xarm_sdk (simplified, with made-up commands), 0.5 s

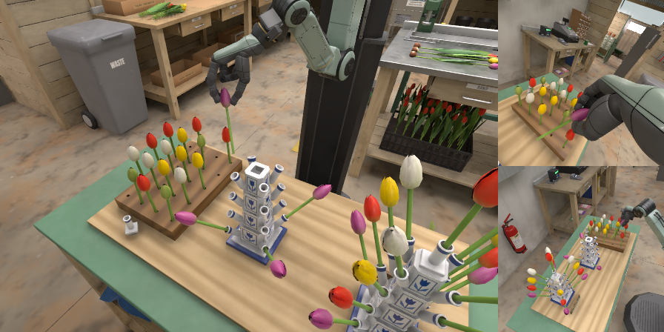R 449 -222 1095, 27 -6 -96, 14 -98 10, 22, tips 19 36 148, 31 77 150, 8 77 149, -13 50 71. Camera 1029 113 1431, -68 -32 -66, -41 91 -2
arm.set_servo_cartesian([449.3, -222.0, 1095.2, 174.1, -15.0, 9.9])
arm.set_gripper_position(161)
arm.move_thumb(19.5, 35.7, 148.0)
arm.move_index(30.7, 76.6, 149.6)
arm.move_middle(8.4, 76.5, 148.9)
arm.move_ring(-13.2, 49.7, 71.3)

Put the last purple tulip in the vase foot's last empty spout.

arm.set_servo_cartesian([480.3, -177.0, 1004.3, 187.9, -20.1, 1.5])
arm.set_gripper_position(51)
arm.move_thumb(19.8, 39.2, 147.1)
arm.move_index(30.4, 74.5, 149.0)
arm.move_middle(8.3, 75.2, 148.4)
arm.move_ring(-13.1, 49.8, 71.2)
